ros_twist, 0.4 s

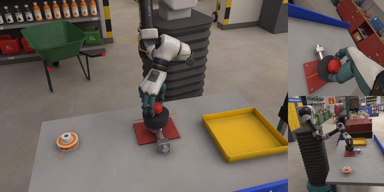R 481 -347 115, 1 1 -100, 55 -84 -1, 53, tips 15 13 125, 24 81 125, 6 81 126, -10 40 66, -22 39 60. Base. Camera 1110 -629 638, -77 29 -56, 38 93 -3

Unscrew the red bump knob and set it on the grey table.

twist: {linear: {x: 0.000, y: -0.001, z: -0.001}, angular: {x: -0.01, y: 0.00, z: -1.87}}
gripper: {position: 0.053}
thumb: {thumb_x: 0.000, thumb_y: 0.000, thumb_z: 0.000}
index: {index_x: 0.000, index_y: 0.000, index_z: 0.000}
middle: {middle_x: 0.000, middle_y: 0.000, middle_z: 0.000}
ring: {ring_x: 0.000, ring_y: 0.000, ring_z: 0.000}
little: {little_x: 0.000, little_y: 0.000, little_z: 0.000}
cmd_vel: {linear: {x: 0.000, y: 0.000}, angular: {z: 0.000}}
